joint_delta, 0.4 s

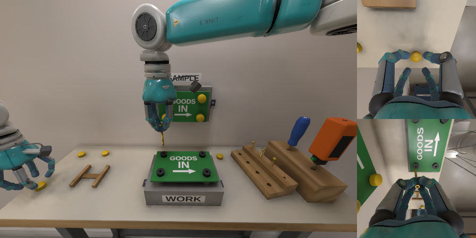R joints 88 11 -77 68 -92 85 119, 457 46 191, 0 -1 -100, -70 71 0, 0, tips 0 -5 123, 6 0 123, 0 9 124, -7 0 123. L joints 51 73 -80 96 -100 59 -99, 411 426 38, 1 0 -100, -71 -70 0, 40, tips 0 27 123, 27 0 123, 0 -27 123, -27 0 123. Torso joints 570. Base. Head 0 25. Camera 168 0 347, 91 0 -42, 0 -100 0

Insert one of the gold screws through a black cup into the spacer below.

R490494492493492489499500t500507496i490502495m500487493r509502496 L500500500500500500500499t500500501i500500500m500501500r500500500 B500500500 E500500
